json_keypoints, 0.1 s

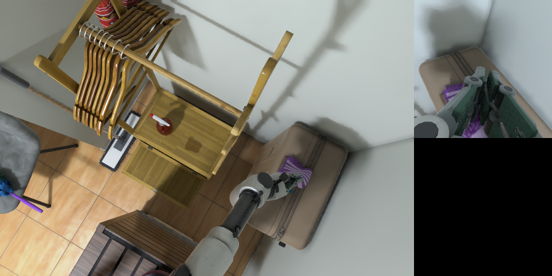R 886 -303 1016, 59 -56 -58, -69 -72 0, 5. Camera 704 -40 2202, 13 7 -99, 49 -87 1
{"arm": {"points": [815.4, -235.8, 1085.3, 894.9, -293.9, 1015.6, 877.5, -312.2, 1015.5]}}

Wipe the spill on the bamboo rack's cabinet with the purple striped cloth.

{"arm": {"points": [810.3, -227.0, 1106.4, 887.1, -287.6, 1035.8, 869.5, -304.8, 1035.7]}}
